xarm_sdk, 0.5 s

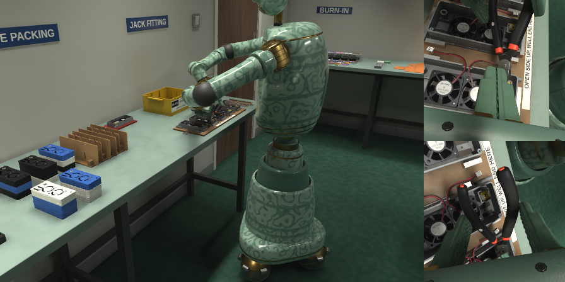R 363 -52 75, -53 10 -84, -80 29 53, 56. L 384 27 52, -20 -73 -65, -96 27 0, 0. Base. Camera -22 1648 607, 22 -90 -38, -97 -24 0
right.set_servo_cartesian([363.3, -52.1, 75.4, 147.9, -4.2, -107.6])
right.set_gripper_position(433)
left.set_servo_cartesian([384.2, 26.6, 51.6, -179.8, -49.5, -105.8])
left.set_gripper_position(0)
base.move(0.0, 0.0, 0.0)

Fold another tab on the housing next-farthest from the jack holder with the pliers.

right.set_servo_cartesian([358.4, -52.9, 75.9, 147.8, -4.2, -107.6])
right.set_gripper_position(363)
left.set_servo_cartesian([370.2, 26.6, 43.0, -179.8, -49.5, -105.8])
left.set_gripper_position(39)
base.move(0.2, 0.0, 0.0)
